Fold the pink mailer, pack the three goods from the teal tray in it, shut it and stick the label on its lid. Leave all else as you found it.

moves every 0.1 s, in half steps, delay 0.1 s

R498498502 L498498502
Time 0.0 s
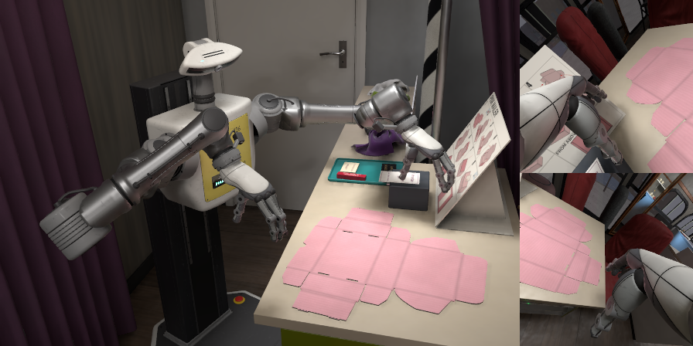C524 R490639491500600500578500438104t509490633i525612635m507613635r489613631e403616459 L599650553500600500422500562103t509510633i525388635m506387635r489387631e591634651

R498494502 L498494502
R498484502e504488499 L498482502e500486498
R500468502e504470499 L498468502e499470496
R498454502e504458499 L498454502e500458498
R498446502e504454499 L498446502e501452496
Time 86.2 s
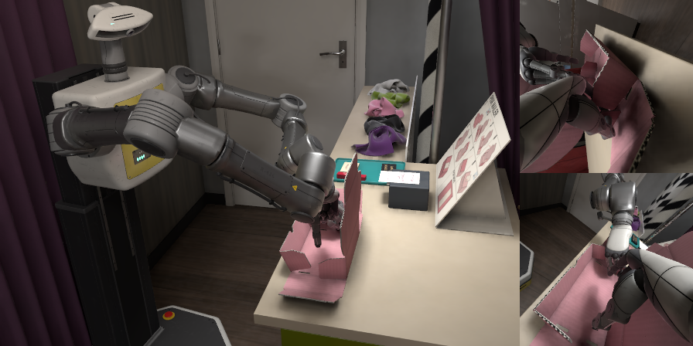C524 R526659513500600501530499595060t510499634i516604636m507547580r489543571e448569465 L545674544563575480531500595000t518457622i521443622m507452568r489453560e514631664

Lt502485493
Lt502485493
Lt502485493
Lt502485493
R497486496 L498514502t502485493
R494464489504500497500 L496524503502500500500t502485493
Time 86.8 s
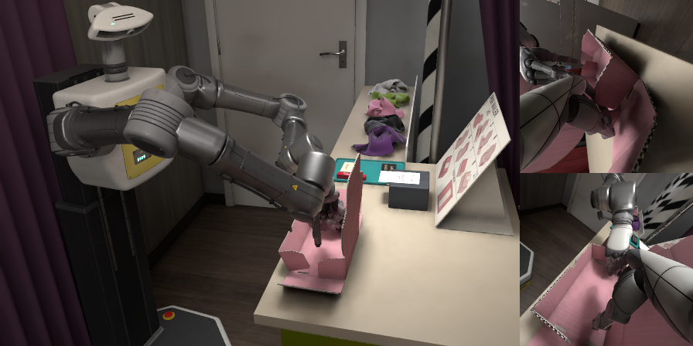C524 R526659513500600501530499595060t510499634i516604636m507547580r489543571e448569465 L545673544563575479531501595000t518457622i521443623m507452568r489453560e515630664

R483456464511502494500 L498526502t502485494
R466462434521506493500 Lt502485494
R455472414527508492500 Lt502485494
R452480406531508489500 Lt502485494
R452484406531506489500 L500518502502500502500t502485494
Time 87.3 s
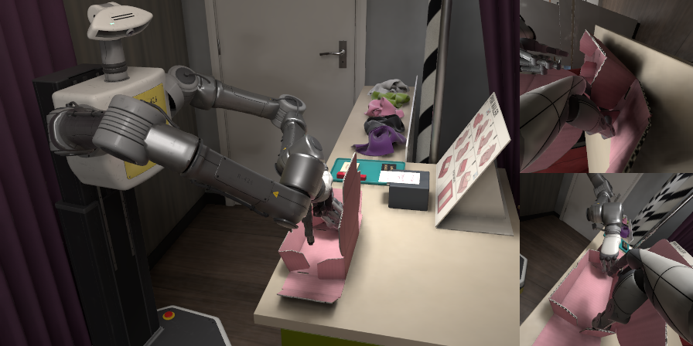C524 R520649502506599513533486593060t510499634i516604636m507547580r489544571e435569454 L545674544563575479531500595000t519457622i521443622m507452568r489453560e514631664

R452484406531508489500 Lt502485494
R452484408533508489500e427540458 Lt502485494
R452486410531508489500 Lt502485494
R466490434523504493500 Lt502485494
R483496470 Lt502485494
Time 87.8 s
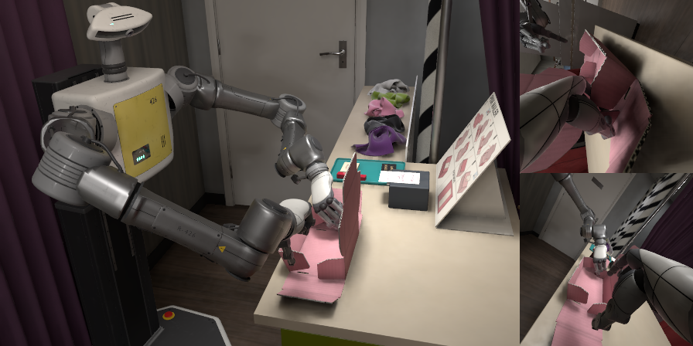C524 R508644479518590539536457583060t510499634i516604636m507547580r489544571e414579440 L545674544563575479531500595000t518457622i521443622m507452568r489453560e514631664

R497500496502500500500 Lt502485494
Lt502484494
Lt502485494
Rt501506501i500505499m500500502 Lt502485494
Rt505534503i503518494m499504522r500499511 Lt502485494
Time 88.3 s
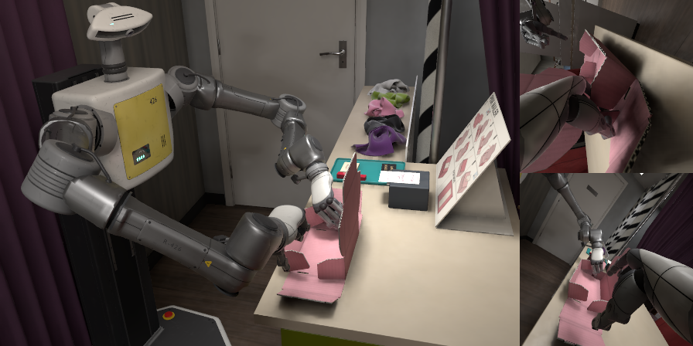C524 R506644476520588543536453581060t510499634i516604636m507547580r489544571e411581439 L545674544563575479531500595000t518457622i521443622m507452568r489453560e514631664

Rt511566495i508538481m497541552r498515543 Lt502484494
Rt516586474i509538478m497599539r494565556 Lt502484494
Rt515571465i509529477m499606505r493603526 Lt502485494
Rr494592487 Lt502485494
Rm501521486 Lt502485494
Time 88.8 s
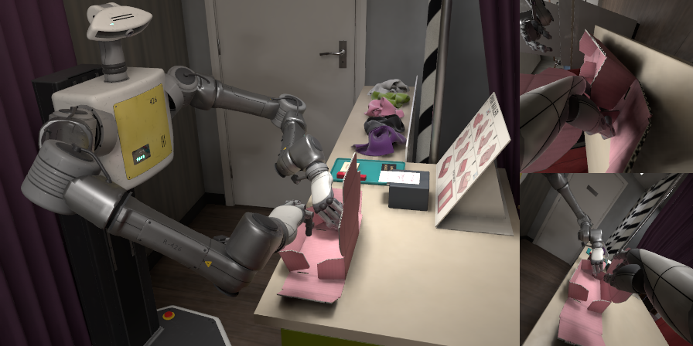C524 R506644476519588543536453581039t526588616i526648612m503639631r483608632e411581439 L545674544563575479531500595000t518457622i521443622m507452568r489453560e514631664

Rt501505494i501503497m501509491 Lt502484494
Rm501506493r500505495 Lt502484494
R501522506502500500500 Lt502485494
R500554512504500499500 Lt502485493
R501576518506500497500 Lt502484493
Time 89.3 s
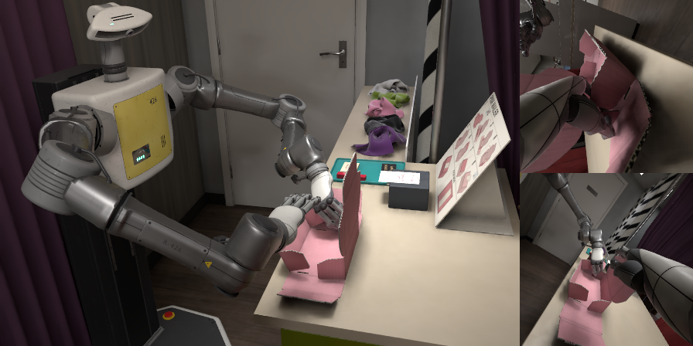C524 R506645476520588543536453580040t530604601i529655604m505665610r481657605e411582439 L545674544563575479531500595000t518457622i521443622m507452568r489453560e514631664

R499580518506502497500 Lt502484494
R499580518506502497500 Lt502484494
R498578516506502497500 Lt502484494
R501574518506500497500 Lt502484493
R501568520e522548511 Lt502484494
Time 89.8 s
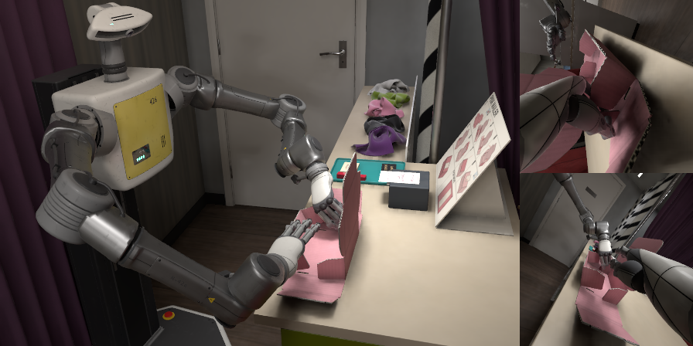C524 R506666480521585548535448577040t530604601i529655604m505666610r481657605e414596439 L545675544563575479531500595000t518457622i521444622m507452568r489453560e514631664

R501554522e516538510 Lt502484494
R501540522e513528508 Lt502484494
R500532514500502500500e509522507 Lt502484494
R501522506 Lt502484493
R504516499 Lt502484493
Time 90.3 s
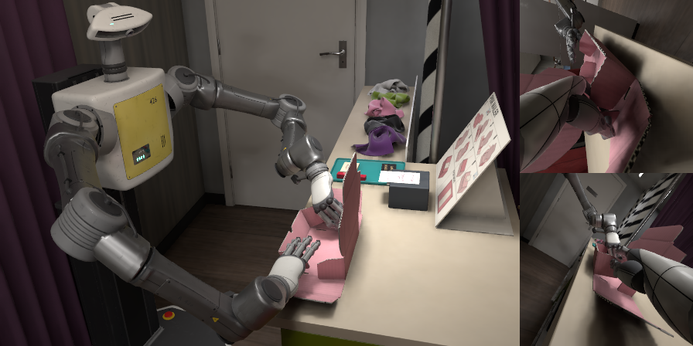C524 R507679485522584549535446576040t530604601i529655604m505666610r481657605e417605441 L545675544563575479531500595000t518457622i521444622m507452568r489453560e514631664

R510512497 Lt502484494
R516508496 Lt502484494
R518508497 Lt502484494
R518508499 Lt502484493
R518510497 Lt502484493
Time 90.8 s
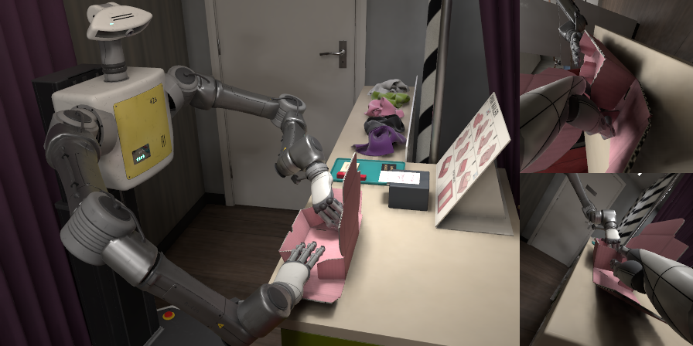C524 R510683484522584550535446576040t530604601i529655604m505666610r481657605e421609443 L545675544563575479531500595000t518457622i521444622m507452568r489453560e514631664

R514510500 Lt502484494
R510512503i500499501 Lt502484494
R509512505i500498502 Lt502484494
R507512505i500498503 Lt502484493
R505514505 Lt502484493
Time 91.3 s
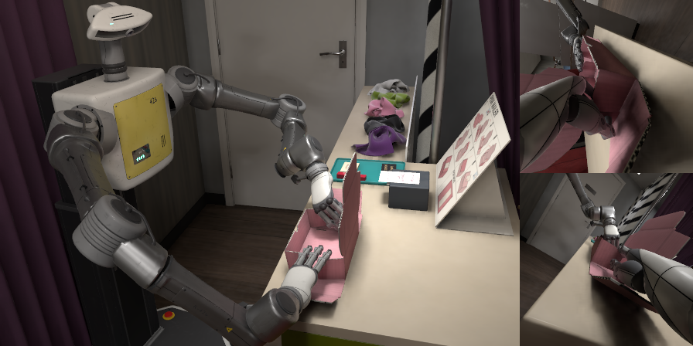C524 R513685484522584550535445576041t530604601i528656602m505666610r481657605e424612446 L545675544563575479531500595000t518457622i521443622m507452568r489453560e514631664

R505516505i501497504 Lt502484493
R503514506i502497504 Lt502484494
Rr497497504 Lt502484494
Ri503496505r496496505 Lt502484494
Ri504495506r496494506 Lt502484493
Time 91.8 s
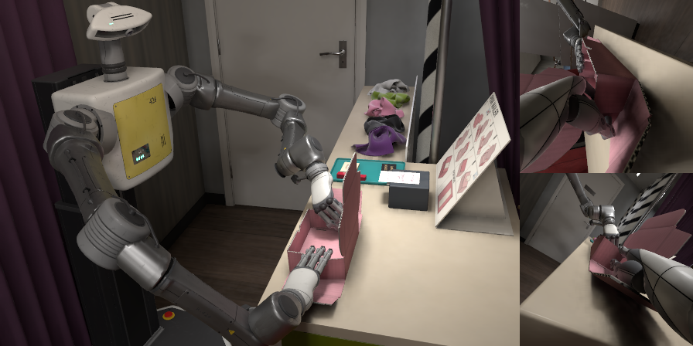C524 R515686485523583551535444575042t530604601i527659600m505666610r484660601e425614446 L545675544563575479531500595000t518457622i521444622m507452568r489453560e514631664

Ri504495506r495493507 Lt501486494i501512494
R499514504i505495506r495494506 L500514502t500494498i500505498
R499516504i505494506r495495505 L500512502t500500501i499500500
R498520502i505493507r494497504 L500508502t500501500
R496522503i505492508 L502502502i500499500
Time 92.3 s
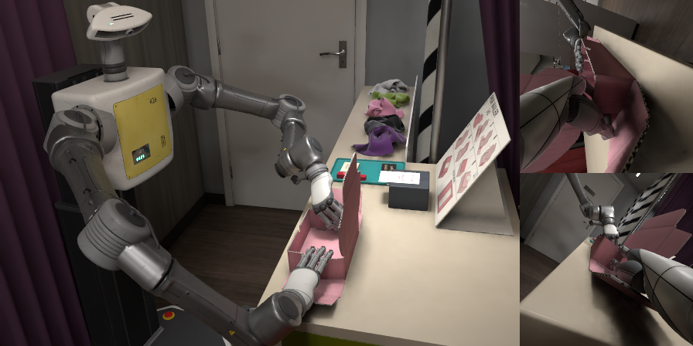C524 R515687485524583551535444575041t530604601i527657602m505666610r483658602e425614447 L544675544562576479531500595000t518458622i521443623m507452568r489453560e514631664

R496522503i506493507r494495506 L502496502t500501499
Rr494493509 L500494502t500502500i500498500
Ri507494506r495491510 L500492500t499506500i499494500m500501502r500501502
Ri507492509r495490512 L500492500t498509500i497489500m500501506r500502505
Rr495489513 L492476503t498510500i497488500m500502508r500501506
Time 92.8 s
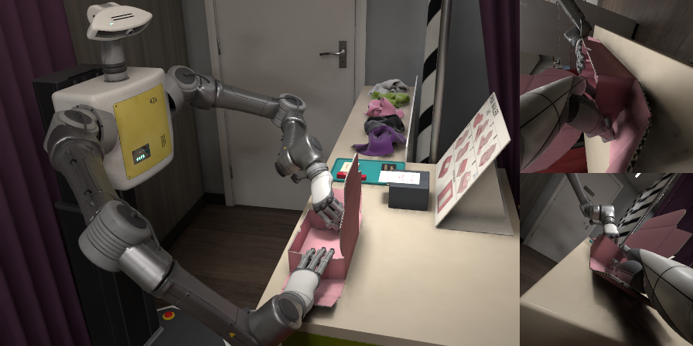C524 R515687485524582552535443575040t530604601i527656602m505666610r481662598e425615447 L545674544562575480531500595002t517463622i521438623m507452569r489454561e514631664

Ri507492509r495489513 L481456507t499508501i498491501m500501508r500501506
Ri507493508 L478440513501498508500m499500506r500501505
Ri508493508r495488514 L478436517499498518500t500502500r500502504
Ri508491509r496487515 L485438524497498533500
Ri507491510r496486516 L492442529497498547500i499500500m500500501
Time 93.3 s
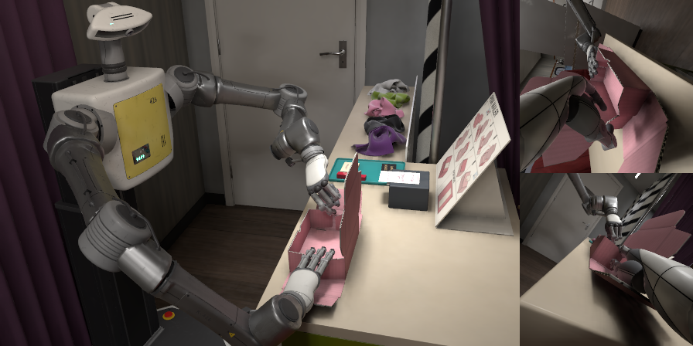C524 R515687485525582552534443574041t530604601i528656603m505666610r480661600e425615447 L540662547556580480530503595016t516472622i518426624m506453579r489457570e516623667

Ri507491510r496484517 L497446535496498557500r500500501
Rr496482518 L499448535495498559500
L501448536495498559500
Ri507492508r496483516 L502450540492498558500
L507460560485500549500
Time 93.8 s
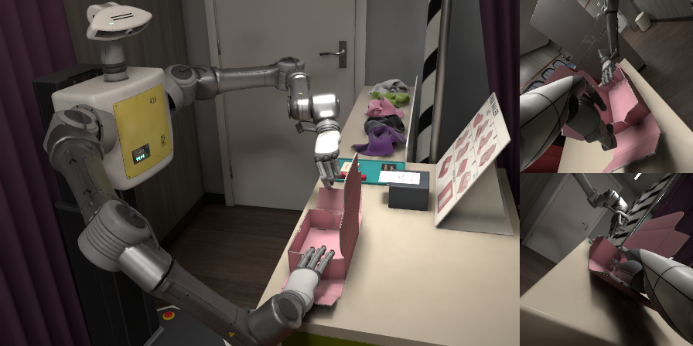C524 R515686485525581552534442574040t530604601i529655605m505666610r481657604e425615447 L537649556513596476523520595016t516472622i517426624m506453580r489457571e517601675

L517480586477500534500
Rt500499502i507492508r496485515 L528496605471500520500
Rt500500501 L530506609467500511500
Ri507492507r497485515 L522506580475500506500
Rt500501499 L511504535
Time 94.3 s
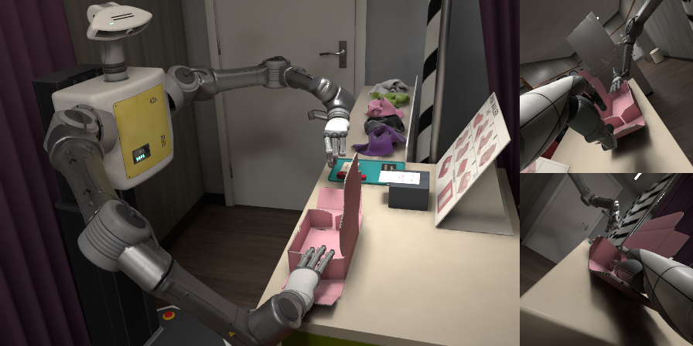C524 R515686485525581552534442574040t530604602i529654605m505666610r480658604e425615447 L541645579493589455516546587016t516472622i517426624m506453580r489457571e506603693

Rr497485515 L505502503
Ri506493507
Rr497483516
hold
Ri505493507
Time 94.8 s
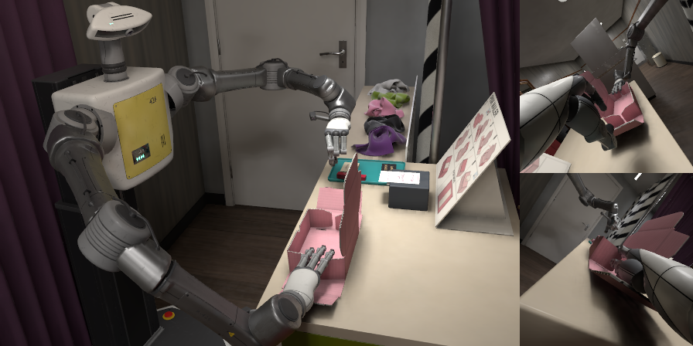C524 R515686485526581552534442574039t530605601i530654605m505666610r481657605e425615447 L542646580492588452516548586016t516472622i517426624m506453580r489457571e504606696

Ri505494507r497484515 L498500500
hold
Ri505494507
Ri505494506
hold
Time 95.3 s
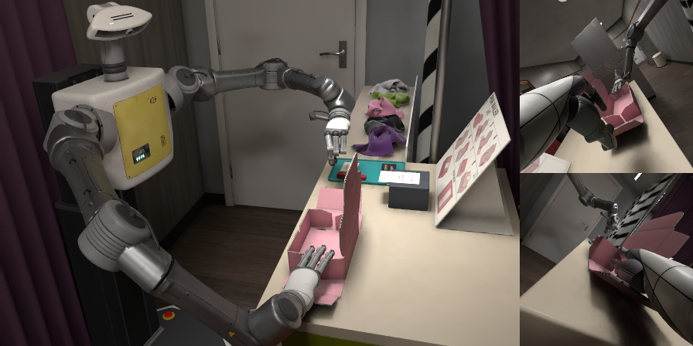C524 R515686485525581552534442574041t530604601i529656603m505666610r481656605e425615447 L542646581492588453516548586016t516472622i517426624m506453580r489457571e504606696

Ri505493507 Li500499500
Ri505493507 Lt499504505i500495505m500500507r500500502
Lt496515511i501481511m499493527r500503517
Lt494529511i504470511m498467548r498482547
Lt494531505i506472505m499442545r497446555
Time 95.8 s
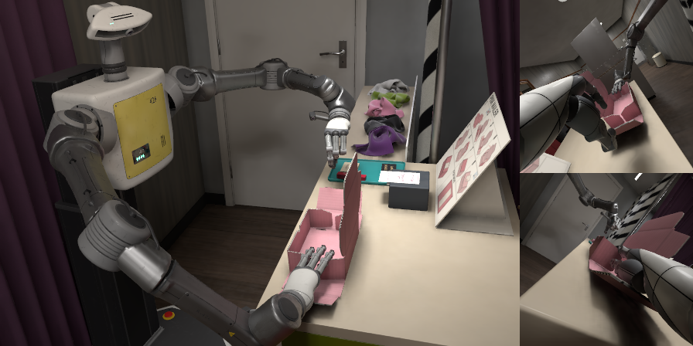C524 R515686485526581552534442574040t530604601i529655605m505666610r481656605e425615447 L542646581492588453516548586035t513483631i518411633m506451600r489460584e504606696

Ri504494506 Li505487500m501449523r499432536
L500500498i504493499m502467505r502457511
Lt500503499m501486499r502482499
Lr501491499
Rr498485514 L503506504500502502500t500497501i500504501m500504500r500500499
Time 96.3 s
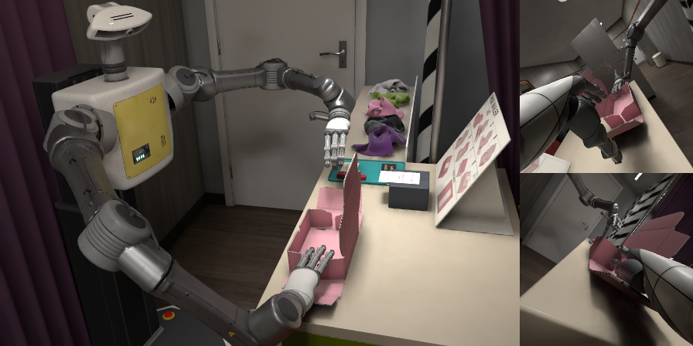C524 R515686485526581552534442574039t530604601i529654605m505666610r481656605e425615447 L542646581492588453516548586103t509509633i525388635m506388635r489392632e504606696

L514522516500504502500t501493501i500509501m500509501r500507500e501514496
L524540529498506500500t502490500i500511500m500511500r500511500e499524496
L530548536498506500500t502490500i500510500m500511500r500511500
Ri505495506 L530548536498506500500t501491500i500509500m500511500r500511500
L527546530500506500500t501491500i500510500m500511500r500511500
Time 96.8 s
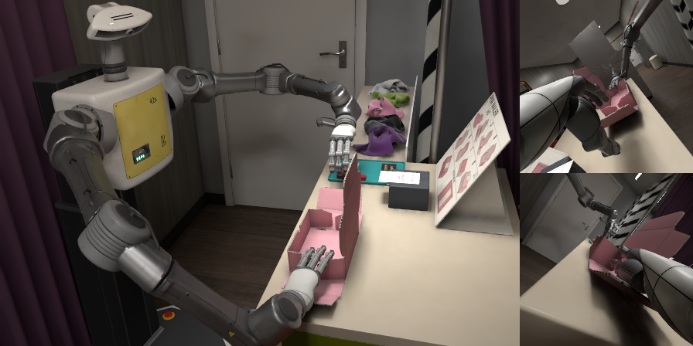C524 R515686485525582552534442574040t530604601i529654605m505666610r481656605e425615447 L547654587489587452519550585079t511498634i525402636m506402635r489403631e503610696

R492526503 L520542523500504500500t502490500i500511500m500510500r500510500
Ri505494506 L511532508498502500500t502490500i500511500m500510500r500506500
Rr497485515 L501520496t502490500i500505500m500505500r500505500
Ri505494507 L497512490498500500500t500497500i500504500m500504500r500504500
Ri504494507 L497508492t500497500
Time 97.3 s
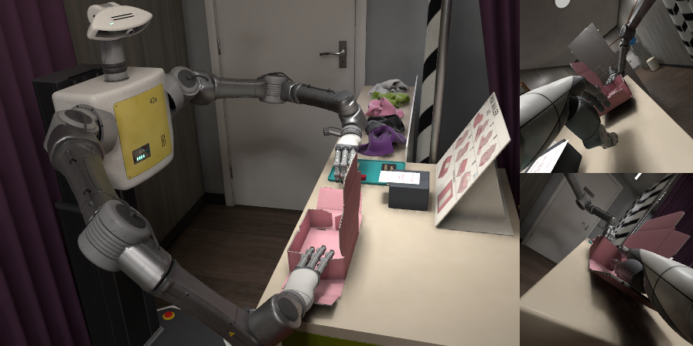C524 R515686485525582552534442574040t530604601i529655604m505666610r481658604e425615447 L550662590488586450521551583050t513482634i525416636m506416635r489415632e503618694

L499508492498500500500i500503500
Ri505492509 L499508492t500501500i500501500
L497506490498500500500t500499500
L497506490
Ri506491508 L497506492498500500500t500498500
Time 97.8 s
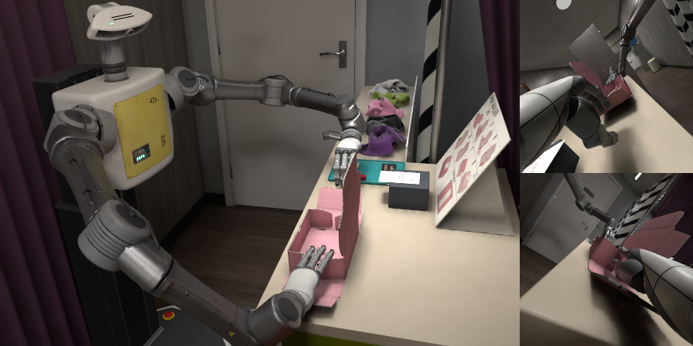C524 R515686485525582552534442574041t530604601i528657603m505666610r481657604e425615447 L550664589487585449521553582047t513482634i525418636m506418635r489417632e503620693

Ri506491509 L497508492
Ri506493507 L497508492498500502500
Ri506494505r497483516 L497506492
L497506492498500500500
L497508492
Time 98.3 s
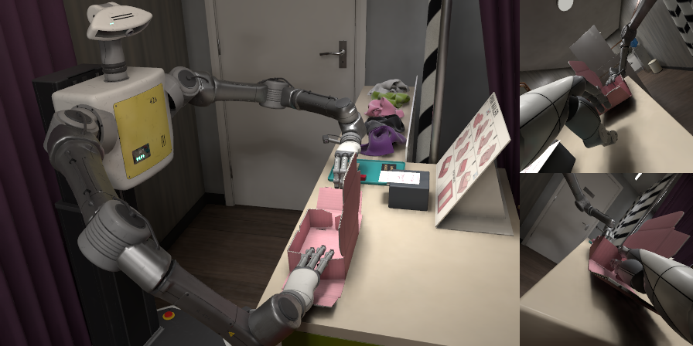C524 R515686485525582552534442574039t530604601i529654605m505666610r481657605e425615447 L549666587486584448521554582046t513480634i525418636m506418635r489417632e503622692

Rr497483515 L497508492498500500500
Ri505496505 L497506492
L497506492498500500500
L497506490498500500500e505504491
Ri505493508 L499506490498500500500
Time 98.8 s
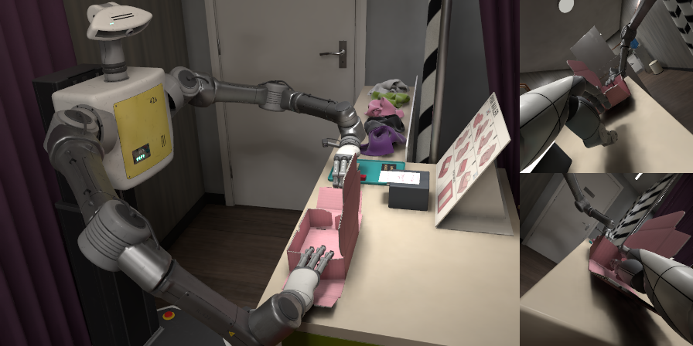C524 R515686485525582552534442574040t530604601i529655604m505666610r481655606e425615447 L548668585486583446521556580046t513480634i525418636m506418635r489417632e503624691

L499506492498500500500
Ri504493508r497485514 L497508492
L497506492
hold
hold
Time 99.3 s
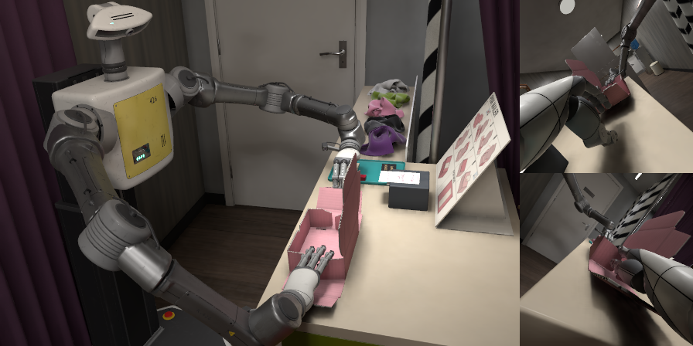C524 R515686485525582552534442574040t530604601i529656604m505666610r481655606e425615447 L548670583486582445521557580046t513480634i525418636m506418635r489417632e504625690

Rr497485515
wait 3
Ri506493507
hold
Ri506492507
hold
hold
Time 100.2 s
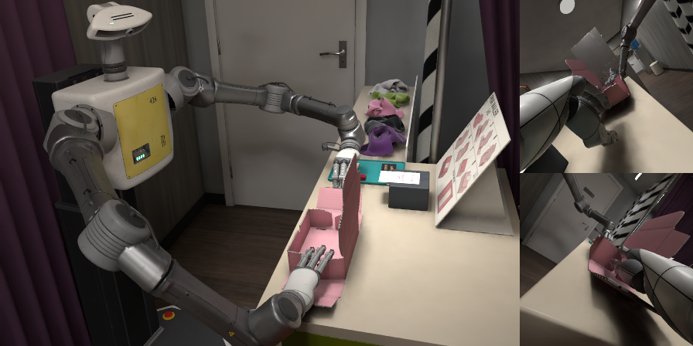C524 R515686485525582552534442574039t530604601i529654605m505666610r481657604e425615447 L548670583486582445521557580046t513480634i525418636m506418635r489417632e504625690

Ri505492507
Rr497483516 L497498494498500500500
Ri505493507 L493492481
L487484469498500500500
Rr497483515 L486476462494500503500
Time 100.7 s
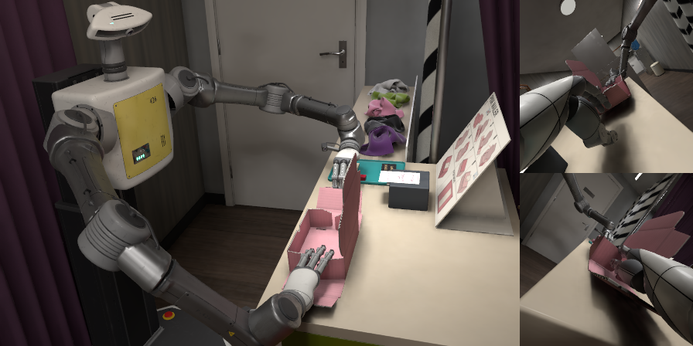C524 R515686485525582552534442574038t530604601i529652606m505666610r481657605e425615447 L547669582486582444520557579046t513480634i525418636m506418635r489417632e504626689

Ri505494507r497483515 L486472460490500503500
L485472456490502503500e511506480
Ri505494507r497484515 L485474454490504501500e513508476
Ri505495506 L485478452490504501500e512514472
L485480450488504504500e510518470
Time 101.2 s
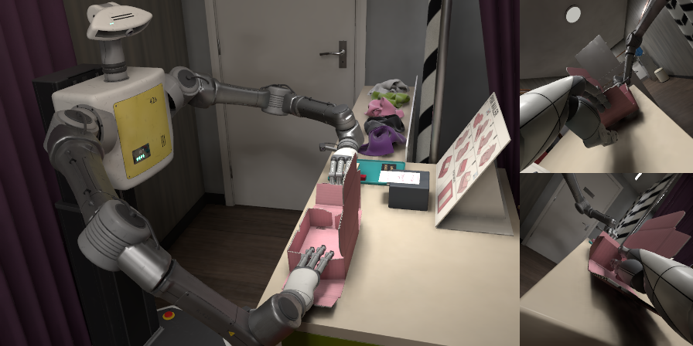C524 R515686485525581552534442574040t530604601i529655605m505666610r481655606e425615447 L544662571483578439520563575046t513480634i525418636m506418635r489417632e506627685

Rr497485514 L485484450488504504500
L485488450488504504500m501500500
Ri505492508 L485492450488504504500
L484496448488504504500
L484500448488504502500
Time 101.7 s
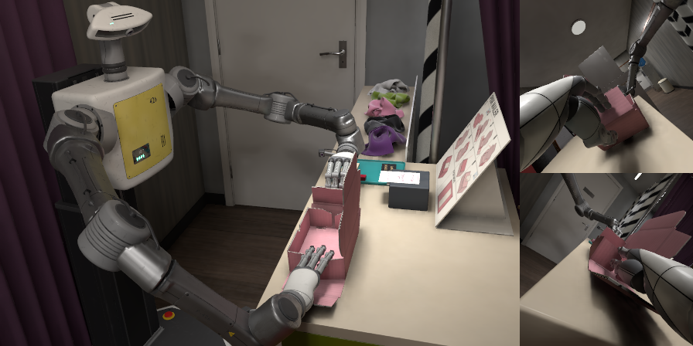C524 R515686485525581552534442574040t530604601i529656604m505666610r481656606e425615447 L540658558478570432521571567045t513480634i525420635m507418635r489417632e508632677

L484506448490502501500i500498500m499500500e506524461
Rr497485514 L485512452500500500500
L488514461510498497500
L491510477510500497500
Li500501500
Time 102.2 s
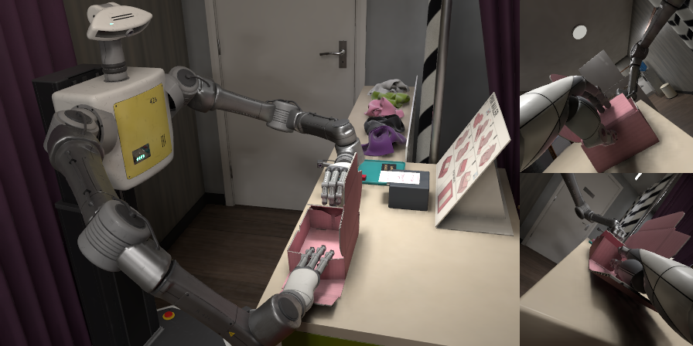C524 R515686485525582552534442574040t530604601i529655605m505666610r481656605e425615447 L536660546477568431521573565045t513480634i525418635m506419635r489417632e510636669

Ri505495506 Lm500498501
Rr497485514
Ri505494506 L497502496504500499500i500502500m500501500r500502500
Ri506495505 L499502494518500495500i500505500m500505500r500505500
Ri506495505r497486514 L499504490531500489500i500505500r500505500
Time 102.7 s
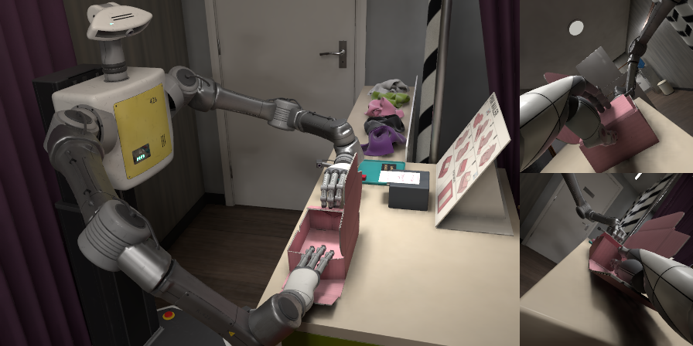C524 R515686485525582552534442574040t530604601i529656604m505666610r481656605e425615447 L535661545478571433522570567045t513481634i525420635m506419635r489419632e511635668

Ri505493507r497485515 L499504490536500487500i500505500m500505500r500505500
Rr497485515 L499506492536500487500i500505500m500506500r500505500e534414481
L499508494537500489500i500505500m500506500r500505500
L499508496537500489500t500498500i500501500m500501500r500505500
L500508498536500487500t501492499i500503499m500502499
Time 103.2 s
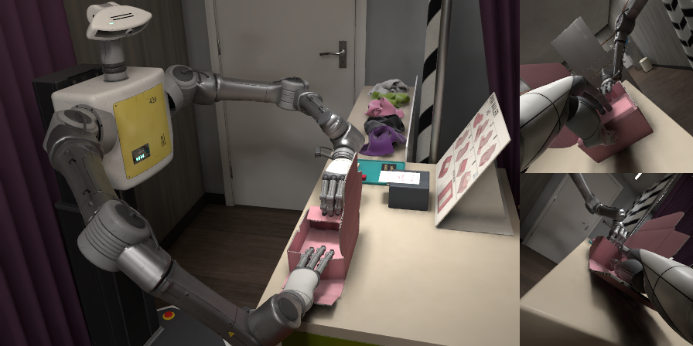C524 R515686485525582552534442574040t530604601i529655604m505666610r480658604e425615447 L535663544486590459529543585038t513480634i525427636m506424636r489427631e519615665

Rr497483517 L500506498534500487500t501492499
Ri504494507 L500508498531500489500t500492499i500505499m500504499r500502500
Rr498483517 L500508500527500490500t500495499i500505499r500503500
Rr498482518 L500510500525500490500t500496499i499506499m500504499e511464462
L500510500523500493500t499497499r500503500e509468464
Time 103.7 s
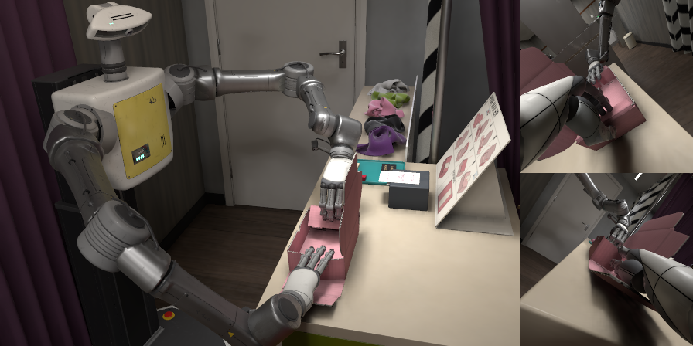C524 R515686485525581552534442574040t530604601i529655604m505666610r480658603e425615447 L536665545495599486532515594027t515471633i525429635m506426635r489431632e523601657

Rr498481517 L500512500521500493500t499498500r500502499
Ri504494506r498480518 L500512500519500493500t499498500i500504499m500501500
Rr498482517 L500510502t499498500m500501500
Ri504494506r498484515 L503512504t499499500
L503512504t499499500r500499500
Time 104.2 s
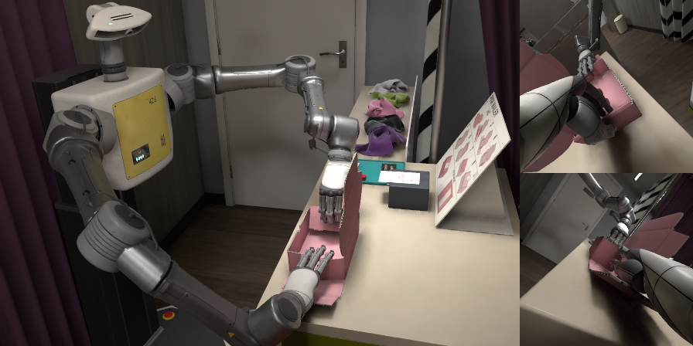C524 R515686485526581552534442574040t530604601i529655605m505666610r480657605e425615447 L536667545500600500532500595022t516468633i525431634m506429634r489433631e525595650

L501512504t499499500
Rr499483516 L501510504t499498500i500503500m500502500
L500508502t499499500
Lt499499500m500501500
R500500500500500500500 L500500502t499500500r500499500
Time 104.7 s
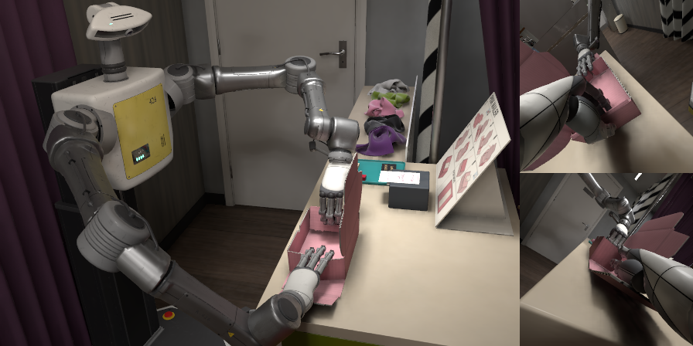C524 R515686485526581552534442574040t530604601i529654605m505666610r480657605e425615447 L536669545500600500532500595019t516467633i525432635m506431635r489432631e525596650

Ri505495505 Lt499500500i499503500
Lt499500500
Ri501499501r499487511 Lt499500500
Rr500488510 Lt499500500
Ri500501500r500489509 L500502502t499500500
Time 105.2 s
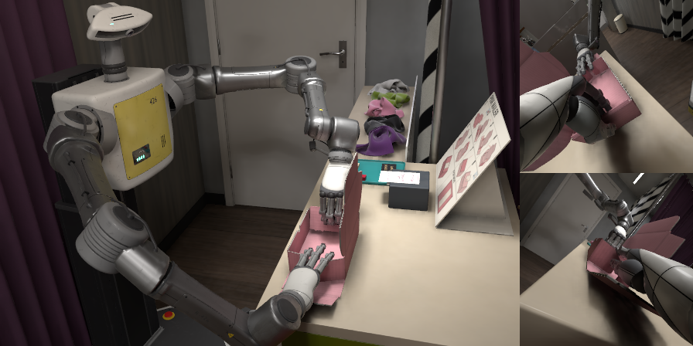C524 R516685484527580553532440573037t530604601i532650610m505666610r480650612e424615446 L536668545500600500532500595019t516467633i525432635m506431635r489431631e525596650

R499512504i500501499r500491507 Lt499500500
R497516505495500507500i499500500r500492507 Lt499500500
R495520505493500509500i498500500r500495505 L503504504t499500500
R495524505493500509500i498501499r500496504 Lt499500500
R497526505493500509500i500501499 L503506504t500497500i500505499m500503500
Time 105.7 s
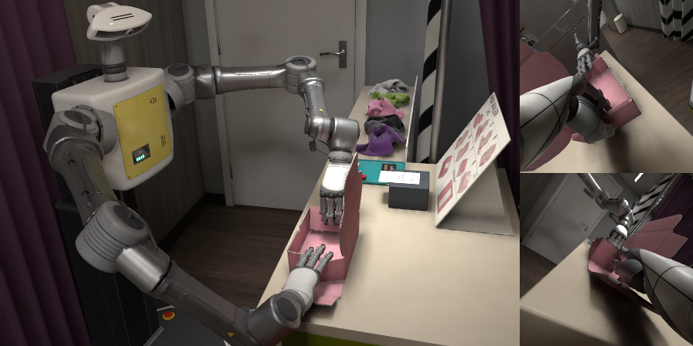C524 R515686485526581552533442574040t530604601i529655605m505666610r482650612e424615446 L536669545500600500532500595019t516467633i525432635m506431635r489431631e525596650

R497524505493498509500i501499501 Lt500497500
R495524505493498507500r498497502 L503506504t500498500m500502500
R495526507491500507500i502495506r497499501 L503506506t499498499i499505499
R495526507491500507500i503493509r497501499 L503506506498500500500t500497499
R495520505493498505500i504489514r499503498 Lt500496499i499506499m500502500
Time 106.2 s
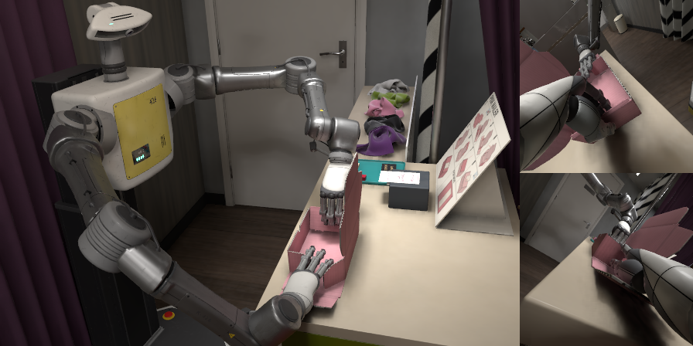C524 R515689485523583551536445575044t530604601i527663593m505666610r480648613e425616447 L536669545500600500532500595016t516465633i525433635m506432635r489431631e525596650

Ri504487517r500503498 Lt500496499i499507498m500503499
Ri504486518r500504495 Lt500496499i499508498
Ri504485519r500504495 Lt500495498i499509497
Ri504484520r501504495 Lt500494498m500503499
Ri504483521 Lt500493498i499509497m500504499r500501500
